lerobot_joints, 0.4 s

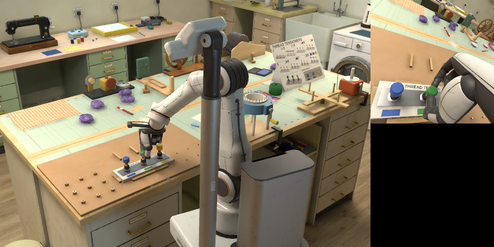R joints -18 1 130 -47 20 64, 562 144 80, 2 13 -99, 98 -19 -1, 9, tips 23 45 154, 25 87 156, 9 63 89, -14 61 79, -31 60 72. Torso joints 516. Base. Camera -973 645 1042, 81 -37 -45, -41 -91 0
{"j1.pos": -17.7, "j2.pos": 0.9, "j3.pos": 130.4, "j4.pos": -47.2, "j5.pos": 19.8, "j6.pos": 63.6, "grip.pos": 7, "thumb_x.pos": 23.0, "thumb_y.pos": 44.9, "thumb_z.pos": 154.0, "index_x.pos": 25.0, "index_y.pos": 87.4, "index_z.pos": 156.2, "middle_x.pos": 9.0, "middle_y.pos": 63.5, "middle_z.pos": 89.3, "ring_x.pos": -14.3, "ring_y.pos": 61.2, "ring_z.pos": 79.3, "little_x.pos": -31.2, "little_y.pos": 59.8, "little_z.pos": 71.8, "t1.pos": 515.5, "forward.pos": 0.0, "left.pos": 0.0, "turn_left.pos": 0.0}

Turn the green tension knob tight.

{"j1.pos": -26.7, "j2.pos": 4.9, "j3.pos": 125.5, "j4.pos": -64.7, "j5.pos": 44.9, "j6.pos": 94.4, "grip.pos": 0, "thumb_x.pos": 25.9, "thumb_y.pos": 58.2, "thumb_z.pos": 148.8, "index_x.pos": 27.4, "index_y.pos": 75.0, "index_z.pos": 150.0, "middle_x.pos": 9.0, "middle_y.pos": 62.9, "middle_z.pos": 89.6, "ring_x.pos": -14.7, "ring_y.pos": 60.9, "ring_z.pos": 79.4, "little_x.pos": -30.4, "little_y.pos": 59.4, "little_z.pos": 72.3, "t1.pos": 515.7, "forward.pos": -0.1, "left.pos": 0.0, "turn_left.pos": 0.0}
